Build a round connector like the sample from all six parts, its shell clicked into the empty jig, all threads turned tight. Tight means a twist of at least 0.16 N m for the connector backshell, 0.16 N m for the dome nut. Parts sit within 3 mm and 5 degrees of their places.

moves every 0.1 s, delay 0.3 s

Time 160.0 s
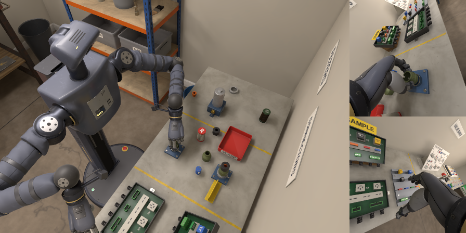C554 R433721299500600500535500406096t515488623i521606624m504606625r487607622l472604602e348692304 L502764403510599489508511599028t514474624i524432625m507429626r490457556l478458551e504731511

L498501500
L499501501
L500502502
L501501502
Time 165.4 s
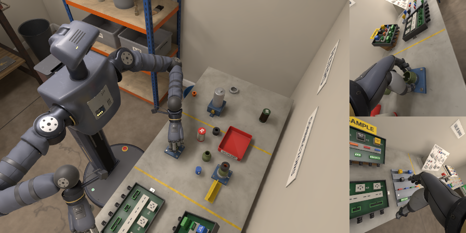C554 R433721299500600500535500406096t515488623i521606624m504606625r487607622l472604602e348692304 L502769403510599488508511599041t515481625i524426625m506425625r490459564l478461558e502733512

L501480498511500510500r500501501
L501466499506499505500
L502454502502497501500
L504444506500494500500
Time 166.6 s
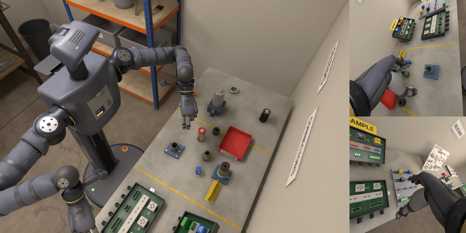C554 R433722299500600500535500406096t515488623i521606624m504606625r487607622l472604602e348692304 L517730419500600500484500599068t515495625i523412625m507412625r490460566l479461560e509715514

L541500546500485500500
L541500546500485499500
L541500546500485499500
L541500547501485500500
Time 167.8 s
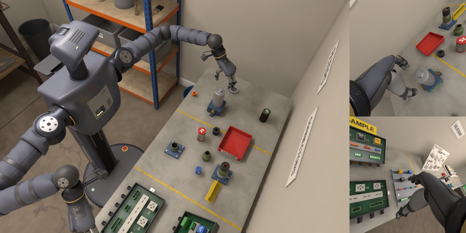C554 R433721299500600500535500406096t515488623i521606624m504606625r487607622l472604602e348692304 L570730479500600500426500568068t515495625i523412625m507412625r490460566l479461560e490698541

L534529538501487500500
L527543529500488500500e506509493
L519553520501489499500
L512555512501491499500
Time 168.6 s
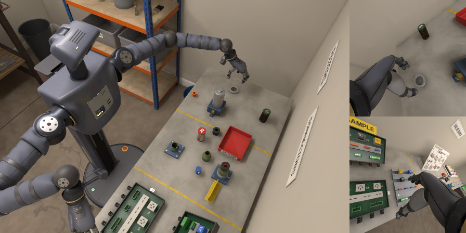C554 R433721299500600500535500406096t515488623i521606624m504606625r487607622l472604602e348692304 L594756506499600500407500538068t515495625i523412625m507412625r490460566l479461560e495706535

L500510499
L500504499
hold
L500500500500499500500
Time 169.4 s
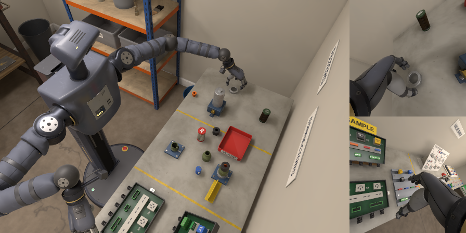C554 R433721299500600500535500406096t515488623i521606624m504606625r487607622l472604602e348692304 L595768507500600500405500532068t515495625i523412625m507412625r490460566l479461560e496711534

L500499500
hold
L500499500
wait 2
L501503499
L501508499t500496500i500504500m500504500
L501514499i500502500m500502500l500500499
L501517500t500488500i500506500m499506500r500500498l500500498
L500514500t500499500i500501500m500501500r499500500l500499500
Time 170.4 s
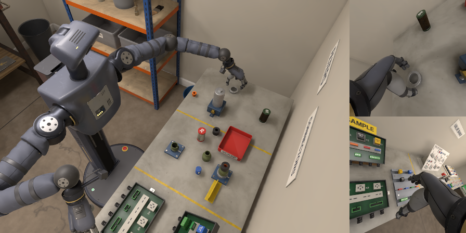C554 R433721299500600500535500406096t515488623i521606624m504606625r487607622l472604602e348692304 L595768506500600500405500532068t515495625i523412625m507412625r490460566l479461560e496711533

L500509500t500492500i500506500m500505500r500500498l500499499
Lt500499500i500503500r500500501l500500501
Lt500497500i500505500m500505500
L500500500t500497500i500505500m500505500
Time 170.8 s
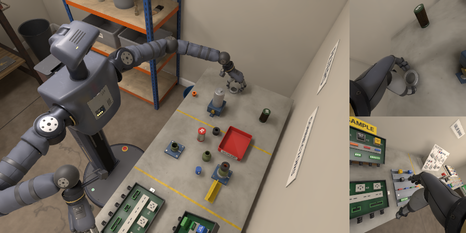C554 R434721299500600500535500406096t515488623i521606624m504606625r487607622l472604602e348692304 L595774506500600500405500532056t515487625i523417625m506417625r490460565l479461559e496714532

Lm500505500
Li500501500m500501500
Lt500487498i500504500m500504499r500499498l500499498
Lt501477496i499509499m500508498r500500497l501500497
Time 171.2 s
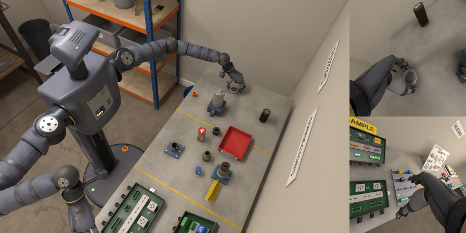C554 R433721299500600500535500406096t515488623i521606624m504606625r487607622l472604602e348692304 L595775506500600500405500532050t515486625i523421625m506421625r490460566l479461560e496714532

Lt502475495i499511498m499511497l501500497
Lt502475495i499514498m499514497r500500497l501499497
Li499515498r500500497l501500497
Li499514498l500500498
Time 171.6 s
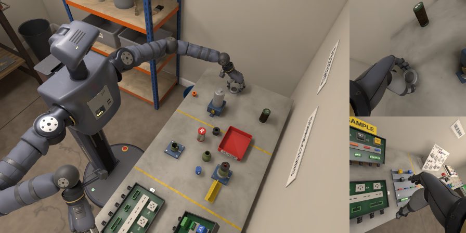C554 R433721299500600500535500406096t515488623i521606624m504606625r487607622l472604602e348692304 L595775506500600500405500532047t515483624i524422626m506421625r490460564l479461558e496714532

Lt502475494r500500497l500500498
L500499500
L500494500r500499497l500499498
L500486500
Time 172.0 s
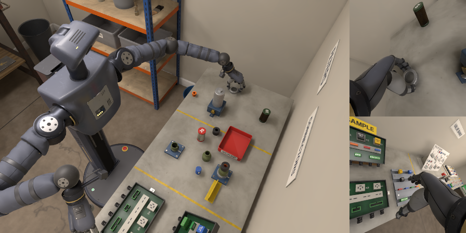C554 R433721299500600500535500406096t515488623i521606624m504606625r487607622l472604602e348692304 L595775506500600500405500532046t515484625i524423626m506423625r490460561l479461555e496714532

L499473500
L498461499500501500500r499499499l500499499
L497448496500502500500
L495441494
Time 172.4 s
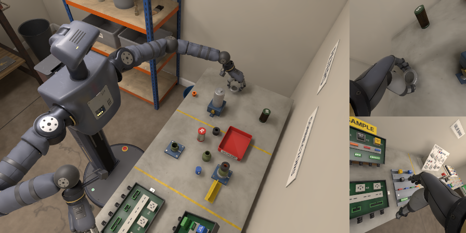C554 R434721299500600500535500406096t515488623i521606624m504606625r487607622l472604602e348692304 L595772506500600500405500532046t515484624i524423626m505423625r490459558l479460552e496713532

L491438489500502500500m501512497r500499499l500499499
L486440484
L478448475500502500500
L470458467500502500500
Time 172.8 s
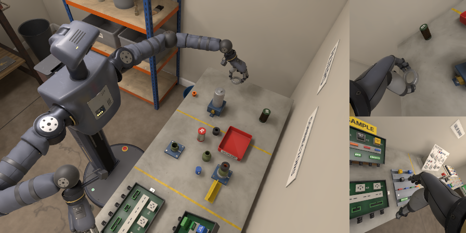C554 R433721299500600500535500406096t515488623i521606624m504606625r487607622l472604602e348692304 L594749504500600500406500534046t515484624i524423626m505423625r490458557l478459552e495707535

L463475459500502500500
L460489454500502501500
L458498452499503501500
L458499452499503501500
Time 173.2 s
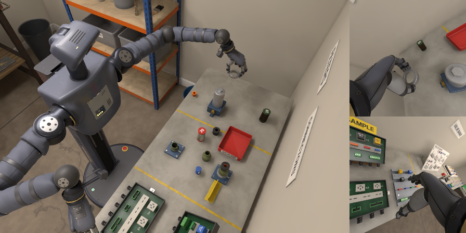C554 R433721299500600500535500406096t515488623i521606624m504606625r487607622l472604602e348692304 L583729493501600500407501537046t515484624i524423626m506423625r490458556l478458551e493701538

L457500452500503501500e503499498
L457500451500503501500
L457499451499503500500
L458499451499503500500
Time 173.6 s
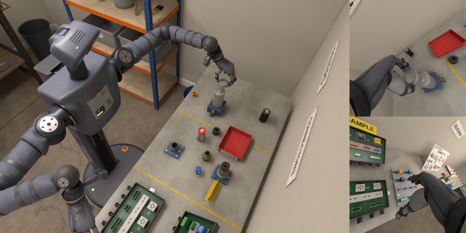C554 R433721299500600500535500406096t515488623i521606624m504606625r487607622l472604602e348692304 L565727472500600500408500540046t515484624i525423626m506423625r490458556l478458551e490698541

L458499451
L458499452500502501500
L457499452500503501500
L457499451500503501500
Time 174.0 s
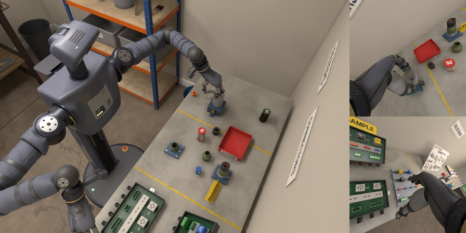C554 R433721299500600500535500406096t515488623i521606624m504606625r487607622l472604602e348692304 L547727452501600500410501544046t515484624i525423626m506423625r490458556l478458551e495702536

L457499451500503500500
L458500452500503500500e527508445
L458504452t503475494i497514497r500499499e524494446
L460512454500502501500e520482451
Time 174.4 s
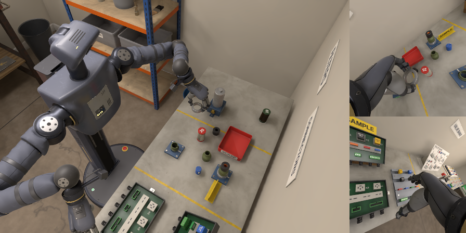C554 R433721299500600500535500406096t515488623i521606624m504606625r487607622l472604602e348692304 L528727431500600500412500547046t515484624i525423626m506423625r490458556l478458551e507710520

L465527461500502500500e513491461
L472543470500502500500e504512469
L481551480e498525482
L489552489500502501500
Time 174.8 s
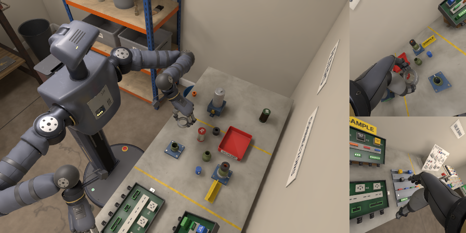C554 R433722299500600500535500406096t515488623i521606624m504606625r487607622l472604602e348692304 L511730411500600500413500550046t516484624i524423625m506423625r490457556l478458551e517708497

L495544495
L497535498
L499523499
L500514500
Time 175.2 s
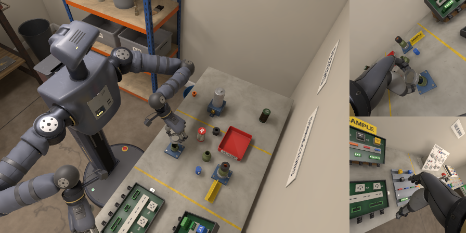C554 R434721299500600500535500406096t515488623i521606624m504606625r487607622l472604602e348692304 L503751403500600501415499552046t517484624i523423625m506423625r490457556l478458551e517716488

L500506500
hold
L500500500
hold
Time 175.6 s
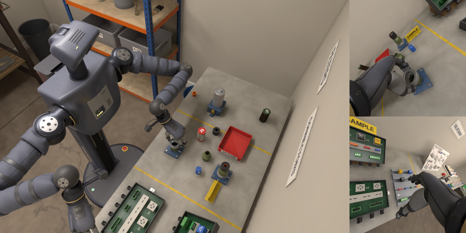C554 R433721299500600500535500406096t515488623i521606624m504606625r487607622l472604602e348692304 L503760403500600501415499552046t517484624i523423625m506423625r490457556l478458551e515722489

Lt501475495
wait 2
L501501500500500501500
L501503500501500503500
L501505499502500504500
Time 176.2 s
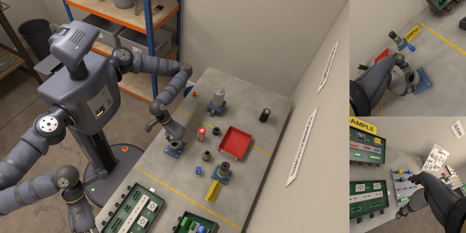C554 R433721299500600500535500406096t515488623i521606624m504606625r487607622l472604602e348692304 L503761403500600500415499552046t516484624i523423625m506423625r490457556l478458551e515722489

L501505499502500503500
L501504500502500503500t500474495i498513498
L500504500502500504500
L501505500502500504500
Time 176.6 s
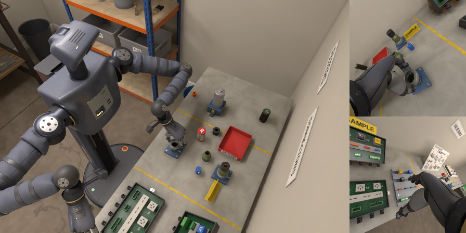C554 R433721299500600500535500406096t515488623i521606624m504606625r487607622l472604602e348692304 L503762403496600502415495552046t516484624i523423625m506423625r490457556l478458551e515723489

L501505500502500503500
L500504500
L500504500
L499504500
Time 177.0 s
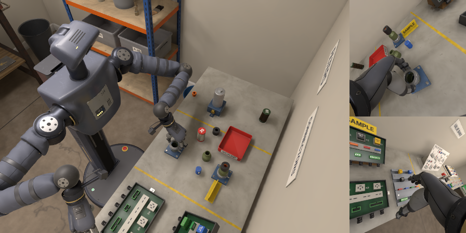C554 R433721299500600500535500406096t515488623i521606624m504606625r487607622l472604602e348692304 L503764403490599505415489552046t515484625i523423625m506423625r490457556l478458551e515723489

L499503501
L498502501499500498500
L498502502498500495500
L498503502496500493500e499501504
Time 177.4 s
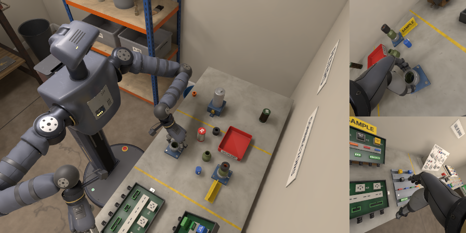C554 R433721299500600500535500406096t515488623i521606624m504606625r487607622l472604602e348692304 L503766403490599506415488552046t515484625i523423625m506423625r490457556l478458551e515724489

L499503501495500493500
L499504500
L500505500499500498500
L500506500
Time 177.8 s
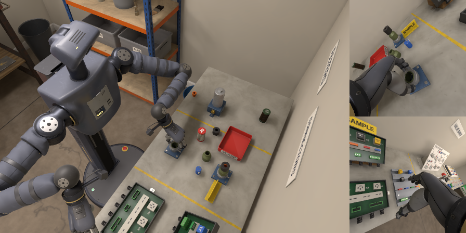C554 R433722299500600500535500406096t515488623i521606624m504606625r487607622l472604602e348692304 L503767403497600502415497552046t515484625i523423625m506423625r490457556l478458551e514725490

L500506500
L500505500
L500505500
hold
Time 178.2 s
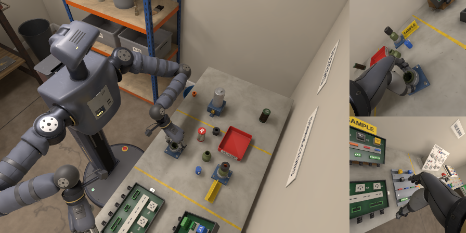C554 R433721299500600500535500406096t515488623i521606624m504606625r487607622l472604602e348692304 L503769403500600500415500552046t515484625i523423625m506423625r490457556l478458551e514726491

hold
hold
Lt501487498i499507499m500506498
L500499501t500499500i500501500m500501500
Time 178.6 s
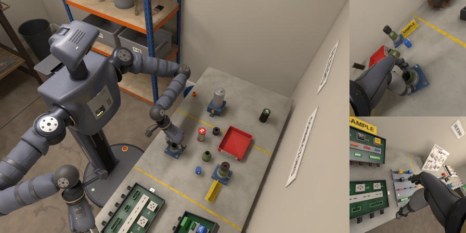C554 R433721299500600500535500406096t515488623i521606624m504606625r487607622l472604602e348692304 L503771403500600500415500552047t515485625i523423625m506423625r490457556l478458551e513727491

Lt500501500i500498500m500499500
Lt500502500i500497500m500497500
Lt500503500i500496500m500496500
Lt500506500i500494500m500494500r500501502l500501501
Lt500504500i500496500m500496500r500502506l501502505
L500499500i500498500r500501504l500502503
L500494500r500503504l501502505
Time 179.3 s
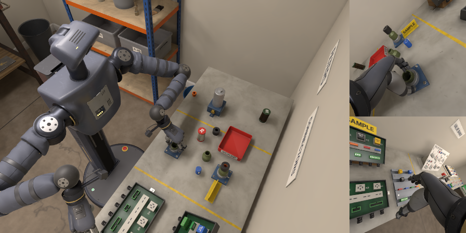C554 R433721299500600500535500406096t515488623i521606624m504606625r487607622l472604602e348692304 L503771403500600500415500552054t515488625i524419625m506419625r490457556l478458551e513727491

L500486500t500499500r500501505l500501504
L500477499l501501504
L502473497t500497500i500504500m500504500r500499504l500500503
L510478489500501500500t500496500i500505500m500505500
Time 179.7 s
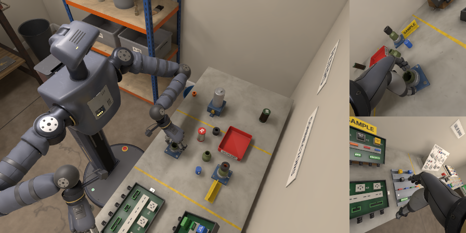C554 R433721299500600500535500406096t515488623i521606624m504606625r487607622l472604602e348692304 L503769403500600500415500552060t515491625i524416625m506416625r490460561l478461556e513726491

L519487480500502500500i500505500m500505500e506488487
L531495468500504500500t500496500i500505500m500505500
L539500459500505500500t500496500i500505500m500504500l501500500
L541502457500505500500t500496500
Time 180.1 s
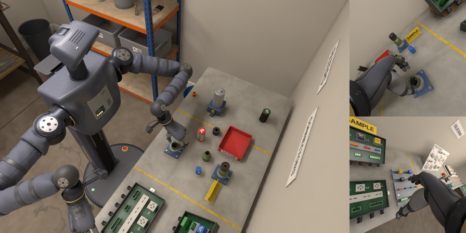C554 R433721299500600500535500406096t515488623i521606624m504606625r487607622l472604602e348692304 L506759400500600500415500553053t515488625i524420625m506420626r490460566l478461559e515722488

L540503458500505500500t500500499i500501500m500501500
L534505465499504500500t500494499i500503500m500504499r500500499e501496475
L527505473499503499500t500498500i501500500m500501500r500501500
L517506483t500493499i500504499m500503499r500500499l500500499
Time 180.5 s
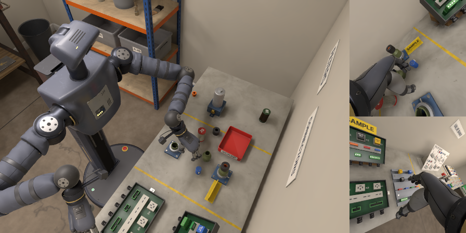C554 R434721299500600500535500406096t515488623i521606624m504606625r487607622l472604602e348692304 L522759383500600501419499559044t515484625i524425625m506424625r490459566l479461560e517720478

L509506491t500501500i500499500m500498500r500500501l500501500
L504504496l500500501
Ll500500501
L500500500
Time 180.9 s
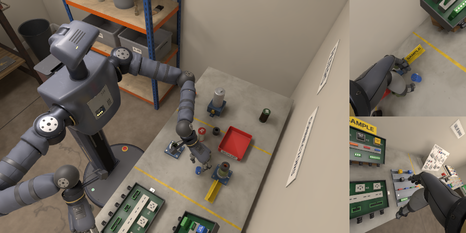C554 R433721299500600500535500406096t515488623i521606624m504606625r487607622l472604602e348692304 L531762373500600501421500562037t515479624i524427625m506426625r490460565l479461559e517718469

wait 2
L500504500
L501509500t500496500i500504500m500503500
L501514500i500502500m500501500r500500499l500500499
L500517500t501489498i499506499m500505499r500500497l500500498
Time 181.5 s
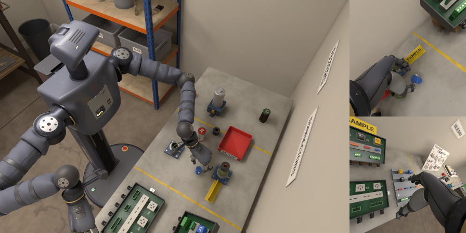C554 R433721299500600500535500406096t515488623i521606624m504606625r487607622l472604602e348692304 L532762372500600500421500562042t515482624i524425625m506424625r490460566l479461560e517719468

L500514500t500499500i500501500m500501500r499500500l500500499
L499509500t500493499i500505499m500504499r500500499l500500499
L500504500t500490498i500506499m500505499r500500497l501500498
Lt501488498i499507499m500506499r500500497
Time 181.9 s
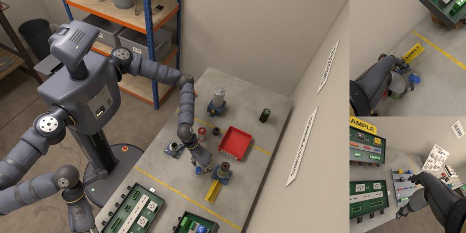C554 R433721299500600500535500406096t515488623i521606624m504606625r487607622l472604602e348692304 L532767372500600500421500561035t515477624i524428625m506427625r490460565l479461559e516722468

Lt500505501i500498501m500501501r500500502l500500501
Lt500504501i500499500m500498501
Lt501494499i500504499m500502500r500500501l500500501
Lt501482495i499509497m500508497r500500497l501499498
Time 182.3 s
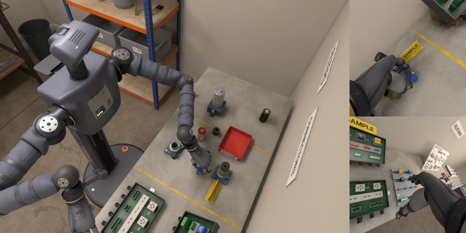C554 R433721299500600500535500406096t515488623i521606624m504606625r487607622l472604602e348692304 L532770372500600500421500561023t515470623i524432625m506432624r490460563l479461557e516723468

Lt502478493i499511497m500510496r500500497
Lt502482494m500509497r500500497l501499497
Lt502482494i499511497r500500497
Ll500500498
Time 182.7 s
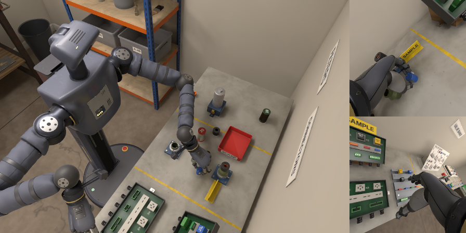C554 R433721299500600500535500406096t515488623i521606624m504606625r487607622l472604602e348692304 L532770372500600500421500561022t515470623i524433625m506433624r490460564l479461558e516723468

Lt502481494i498511497m499509497r500500497l500500498
Ll500500498
L500499500r500499497l500499498
L500495500
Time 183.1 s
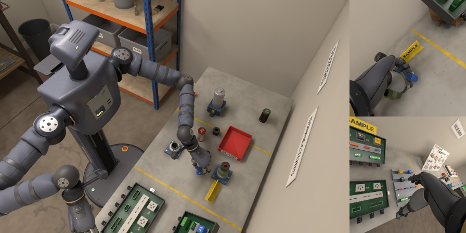C554 R433721299500600500535500406096t515488623i521606624m504606625r487607622l472604602e348692304 L532770372500600500421500561020t515469623i524434624m506433624r490460561l479460555e516723468

L499489500500499500500
L497480503500494500500i499512497r499499499l500499498
L493473507500488500500e504488497
L486471514500482500500
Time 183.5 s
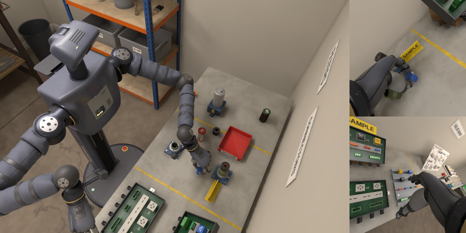C554 R433721299500600500535500406096t515488623i521606624m504606625r487607622l472604602e348692304 L532769372500600500421500561020t515469623i523434624m505434624r490459558l479459553e516722468

L479474522500476500500r500499499
L474482528500472500500
L471489530500470501500e498503493
L469494531501469501500e501495491
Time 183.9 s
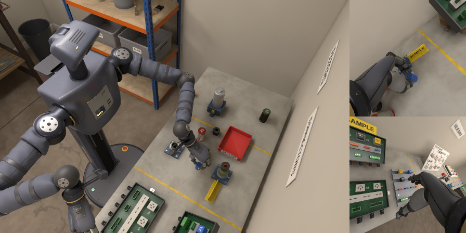C554 R433721299500600500535500406096t515488623i521606624m504606625r487607622l472604602e348692304 L529759375500600500412500548020t515469623i524434625m505434624r490458557l478458551e517719468

L469497531501470501500e506476491
L471499529501473500500e510456491
L474500528501477500500e509449492
L478501525501482501500e505460494
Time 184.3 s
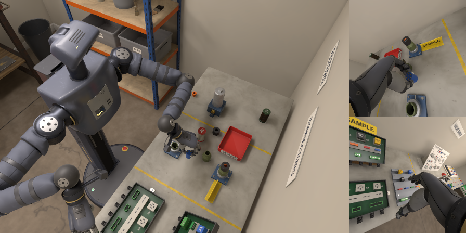C554 R433721299500600500535500406096t515488623i521606624m504606625r487607622l472604602e348692304 L518753387500600499400500507020t515469623i524434625m505434624r490458556l478458551e517718466

L483503520501487501500e501476494
L488505513501492501500e500486495
L493504507501495501500e500490496
L497502503e500493498
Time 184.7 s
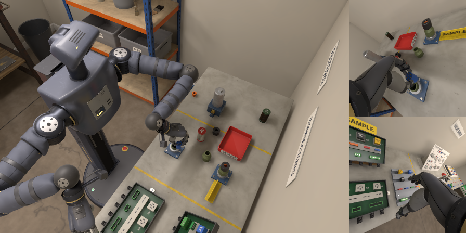C554 R433721299500600500535500406096t515488623i521606624m504606625r487607622l472604602e348692304 L507753399501600499404500473020t515469623i524434625m505434624r490458556l478458551e520701463

Le500494499
hold
hold
L500501500
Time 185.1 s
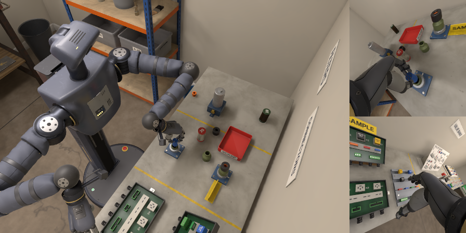C554 R434721299500600500535500406096t515488623i521606624m504606625r487607622l472604602e348692304 L503755403500600500406500465020t515469623i524434625m505434624r490458556l478458551e520696461

hold
hold
hold
L499500500500498500500e500497498
